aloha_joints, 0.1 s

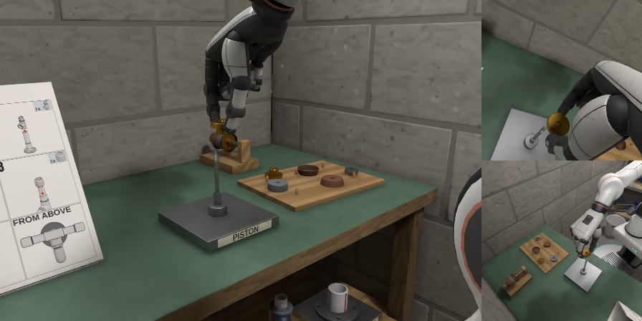R joints 1 -3 115 12 39 -32, 601 66 956, -2 14 -99, 99 14 0, 21, tips 22 38 176, 21 96 177, 9 64 89, -14 60 80, -31 59 73. Torso joints 385. Base. Camera -91 280 1095, 90 -32 -28, -34 -94 -1
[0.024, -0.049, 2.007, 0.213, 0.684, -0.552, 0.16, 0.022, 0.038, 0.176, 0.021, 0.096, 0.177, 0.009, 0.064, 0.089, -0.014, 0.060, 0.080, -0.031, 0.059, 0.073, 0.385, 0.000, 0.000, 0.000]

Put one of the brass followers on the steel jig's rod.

[0.020, -0.047, 2.015, 0.218, 0.671, -0.547, 0.04, 0.022, 0.047, 0.174, 0.023, 0.086, 0.175, 0.009, 0.064, 0.089, -0.014, 0.061, 0.079, -0.030, 0.059, 0.073, 0.385, 0.000, 0.000, 0.000]
